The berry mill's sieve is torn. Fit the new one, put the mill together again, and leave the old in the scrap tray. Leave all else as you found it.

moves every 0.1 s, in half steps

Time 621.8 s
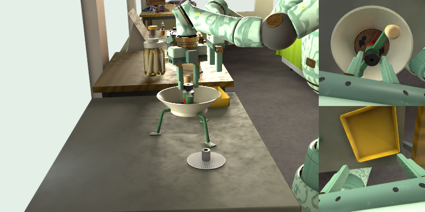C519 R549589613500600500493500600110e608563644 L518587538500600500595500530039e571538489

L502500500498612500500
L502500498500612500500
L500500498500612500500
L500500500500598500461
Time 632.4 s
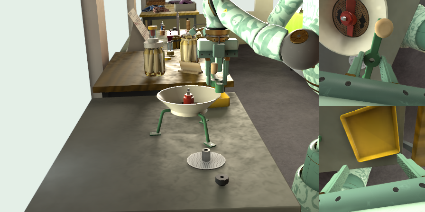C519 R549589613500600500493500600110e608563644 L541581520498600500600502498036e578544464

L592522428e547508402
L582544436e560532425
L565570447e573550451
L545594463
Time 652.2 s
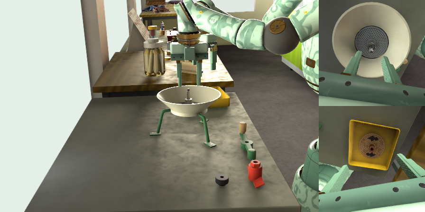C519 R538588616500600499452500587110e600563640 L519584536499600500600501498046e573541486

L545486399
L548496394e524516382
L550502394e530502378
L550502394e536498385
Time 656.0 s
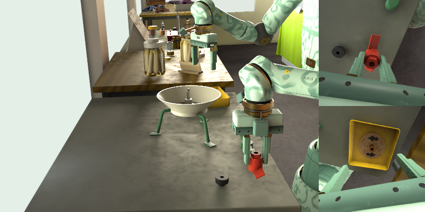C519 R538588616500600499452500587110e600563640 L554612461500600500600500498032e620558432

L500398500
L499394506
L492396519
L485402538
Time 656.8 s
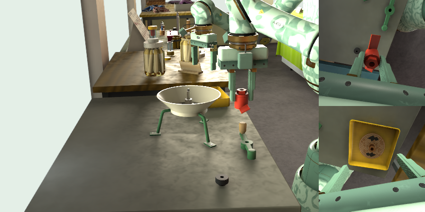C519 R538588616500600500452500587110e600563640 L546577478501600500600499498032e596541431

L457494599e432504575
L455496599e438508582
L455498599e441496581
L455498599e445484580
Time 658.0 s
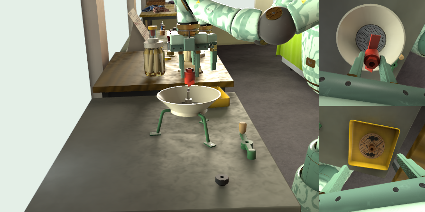C519 R538588616500600499452500587110e600563640 L519578536501600499600499498032e569534486

L496522509
hold
hold
L500500498
hold
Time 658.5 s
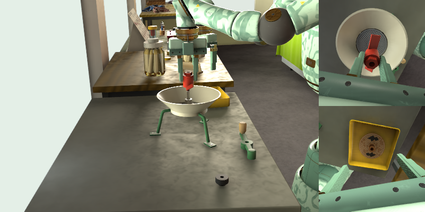C519 R538588616500600499452500587110e600563639 L518581538500600500600500498032e570535488

hold
L500518498
L500536498
L502544498
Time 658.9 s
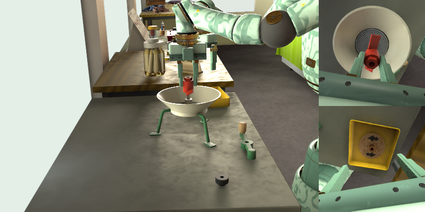C519 R538588616500600499452500587110e600563639 L518586537500600500600500498032e571536488

L500540500
L500534500
L502528500
L502528500
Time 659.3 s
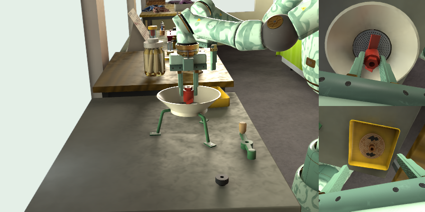C519 R538588616500600499452500587110e600563639 L518593537500600500600500498033e572539489

L500532500
L500530500
L500522500
hold
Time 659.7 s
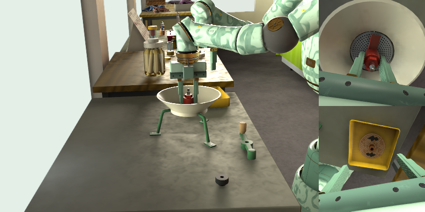C519 R538588616500600499452500587110e600563639 L518599537500600500600500498033e573540491

L502502498
hold
hold
L500500500500500500514
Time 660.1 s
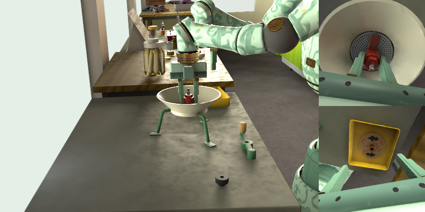C519 R538588616500600499452500587110e600563639 L518599537500600500600500498032e573540491

hold
L500498500
L500494500
L500476498
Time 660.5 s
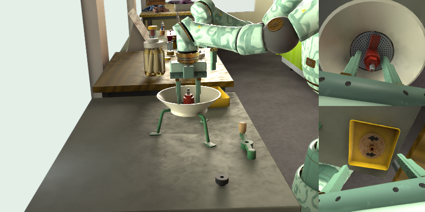C519 R538588616500600499452500587110e600563639 L518598537500600500600500498046e573540491

L502456498
L505430497
L512418492500500500503
L537436471
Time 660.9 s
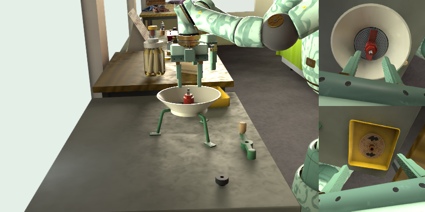C519 R538588616500600499452500587110e600563639 L520584536499600500600501498049e571538487

L565468449
L582490434
L587498431
L587504431e534520405
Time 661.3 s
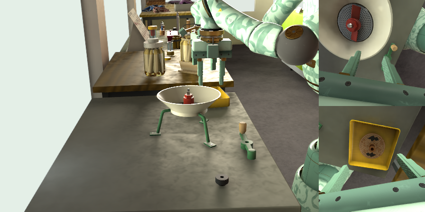C519 R538588616500600499452501587110e600563639 L537581523499600501600501498049e576543467

L587510433e540518413
L582524436e547520420
L577540439e557528431
L564564451e568544454
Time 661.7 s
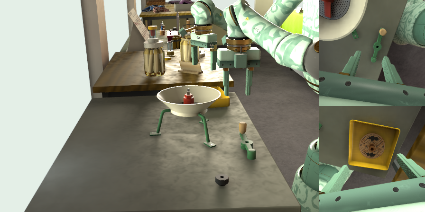C519 R538588616500600499452500587110e600563640 L553587510499600501600501498049e586548450

L547582463e573554475
L530590478e564554496
L515588489e551546509
L505566497e534532514
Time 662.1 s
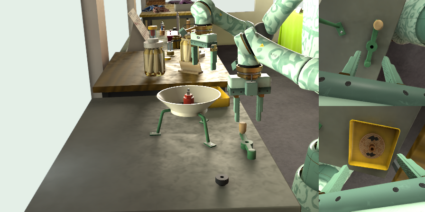C519 R538588616500600499452500587110e600563640 L558606506500600500600500498049e600559448

L500542498
L500520500
L500506500
hold
hold
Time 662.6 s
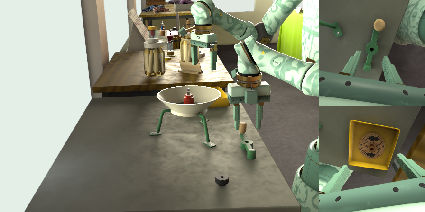C519 R538588616500600499452500587110e600563640 L558610506500600500600500498049e602561449

L502518500
L502540500
L502552500
L500552500
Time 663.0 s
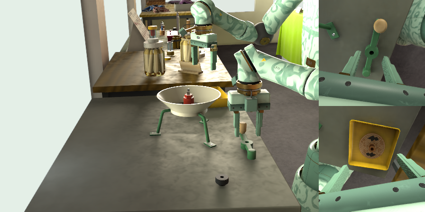C519 R538588616500600499452500587110e600563640 L558617506500600500600500498049e605563450

L500544500
L500532502
L500518500
hold
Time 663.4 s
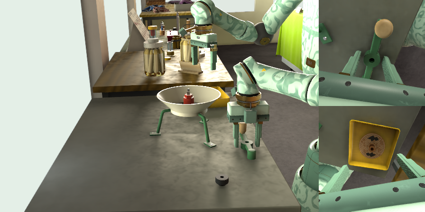C519 R538588616500600499452500587110e600563640 L558624506500600500600500498049e606565452

hold
hold
L502498500500500500460
L502498500500500500460
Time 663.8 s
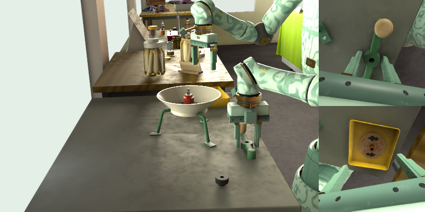C519 R538588616500600499452500587110e600563640 L558624506500600500600500498036e606565452

L500500500500500500460
L500500500500500500490
L500496500500500500490
L500478500500500500490
L500456500
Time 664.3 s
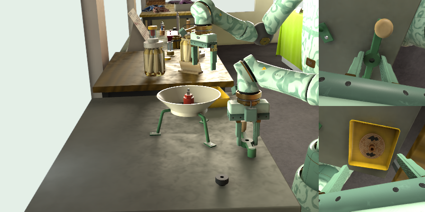C519 R538588616500600499452500587110e600563640 L558621506500600500600500498036e606565452

L502428500
L500406500
L498394502
L495392505e447456488
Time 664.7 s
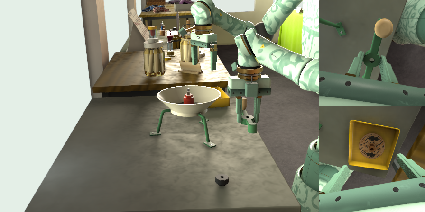C519 R538588616500600499452500587110e600563640 L558602506499600500600501498036e600559448

L484394517e434448500
L467402527e425440514
L447420543e422444538
L432442556e429456560
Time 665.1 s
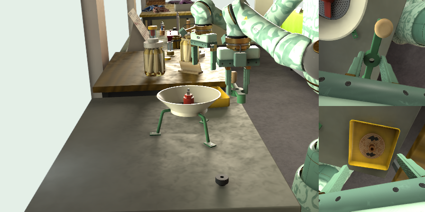C519 R538588616500600500452500587110e600563640 L549584513500600500600500498036e586548451

L422466564e443472579
L417484567
L415494567
L415496567
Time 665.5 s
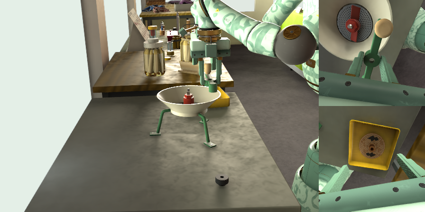C519 R538588616500600500452500587110e600563640 L532581527501600500600499498036e575543469

L420500566
L430506558
L452518538
L475528519
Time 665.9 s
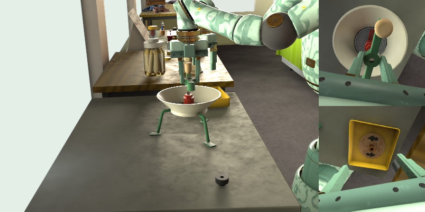C519 R538588616500600499452500587110e600563640 L519584537501600500600499498036e571537488

L493520505
hold
L500500500
hold
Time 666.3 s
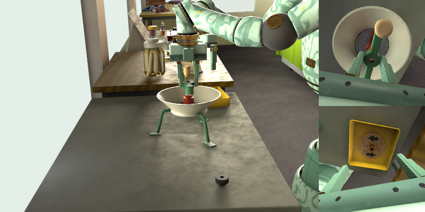C519 R538588616500600499452500587110e600563640 L518586538500600500600500498036e572538489

hold
L500510500
L502520500
L502522500
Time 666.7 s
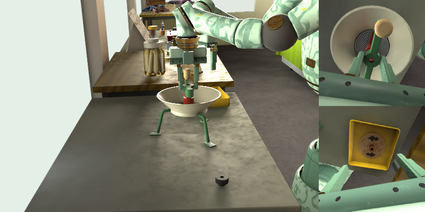C519 R538588616500600499452500587110e600563640 L518589538500600500600500498036e572539490

L500520500
L502518500
L502516500
L500514500
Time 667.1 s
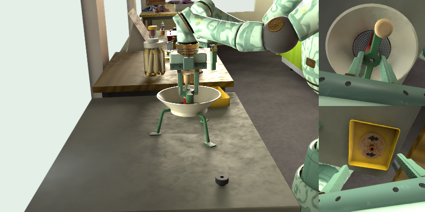C519 R538588616500600499452500587110e600563640 L518592538500600500600500498036e573540490

L500512500
hold
hold
hold
L500502500500500500513
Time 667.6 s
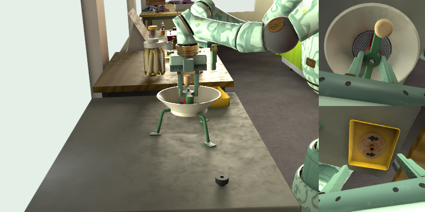C519 R538588616500600499452500587110e600563640 L518594538500600500600500498036e573540491

hold
hold
L502494500
L502474498
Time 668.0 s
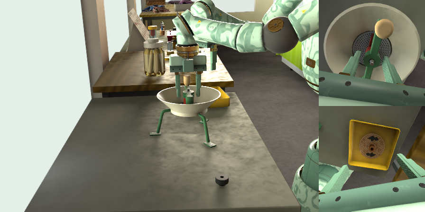C519 R538588616500600499452500587110e600563640 L518594538500600500600500498049e573540491

L501450496500498500500
L504430480500492500500
L509424461500484500494
L510448437500476500500
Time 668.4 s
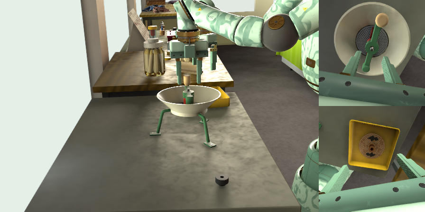C519 R538588616500600499452500587110e600563640 L519581534499600500600501504043e571538485

L515478417500470500500
L518496400500468498500
L521500390498470498500e523514405
L522500386498472498500e529510406
